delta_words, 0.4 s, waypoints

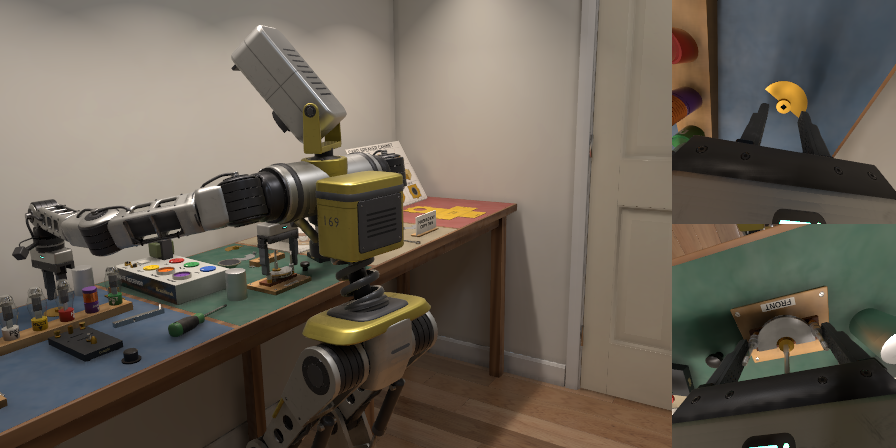R -168 446 1546, 0 100 0, -61 0 -79, 100. L -703 462 1408, 1 100 0, -82 0 58, 42. Base. Camera 501, -1 21 98, 100 4 0

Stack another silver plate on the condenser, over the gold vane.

R up 1 open 10 L down 1 B500500500
